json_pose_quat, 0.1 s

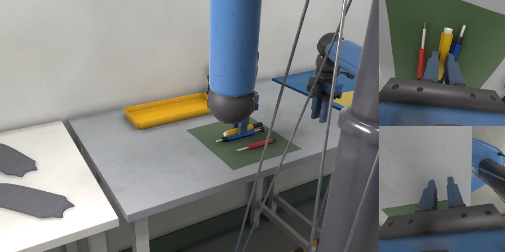R 248 -252 72, 0 0 -100, -100 2 0, 24. L 333 -9 54, 1 0 -100, 100 2 1, 17. Base. Camera -506 643 574, 78 -44 -44, -49 -87 0
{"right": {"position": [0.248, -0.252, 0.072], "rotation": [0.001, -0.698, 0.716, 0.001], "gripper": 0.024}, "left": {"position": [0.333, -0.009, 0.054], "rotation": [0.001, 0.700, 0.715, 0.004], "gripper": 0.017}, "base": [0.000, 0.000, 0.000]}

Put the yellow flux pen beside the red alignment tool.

{"left": {"position": [0.327, -0.019, 0.030], "rotation": [0.001, 0.714, 0.700, 0.000], "gripper": 0.000}}
